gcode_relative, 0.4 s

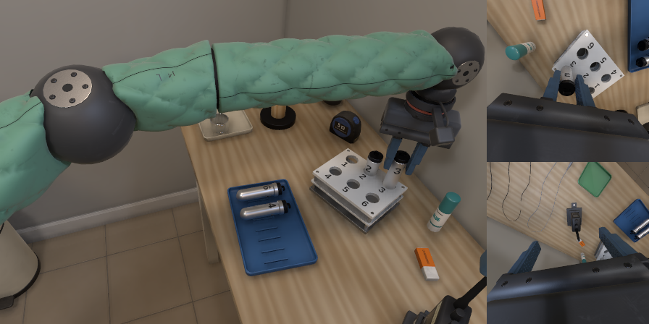R 606 -464 302, 0 0 -100, 0 100 0, 110. L 898 -329 126, -5 1 -100, -10 99 2, 28. Camera 366 -277 585, 63 32 -71, 45 -89 0

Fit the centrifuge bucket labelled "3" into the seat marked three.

T2 G91 G1 X0.1 Y-0.7 Z-22.1 A0.3 B-0.5 C0.0 S0.0
